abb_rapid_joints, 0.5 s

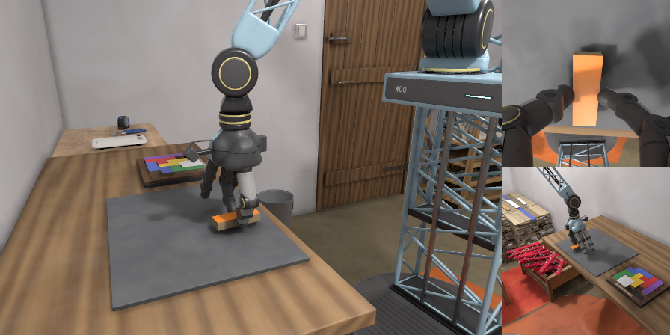R joints -19 49 -23 106 30 31 69, 699 1 46, -1 -4 -100, -4 -100 4, 26, tips 0 -26 176, 30 109 169, 0 23 177, -30 110 169. Torso joints 580. Camera 989 606 357, -45 -84 -31, -88 48 -2
MoveAbsJ [-18.9,49.1,-23.2,106.3,30.5,31.2,68.7], vmax, fine, tool0;
g_MoveTo 25.7;
Set_thumb [0.0,-26.0,175.5];
Set_index [30.3,109.5,168.7];
Set_middle [0.0,23.0,177.1];
Set_ring [-30.3,110.4,168.6];
Set_torso [579.5];

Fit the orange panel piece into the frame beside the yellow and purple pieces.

MoveAbsJ [-19.6,47.4,-24.4,106.6,29.6,32.8,69.3], vmax, fine, tool0;
g_MoveTo 11.0;
Set_thumb [0.0,-16.1,172.5];
Set_index [30.3,97.7,175.5];
Set_middle [0.0,8.0,172.1];
Set_ring [-30.3,103.2,172.5];
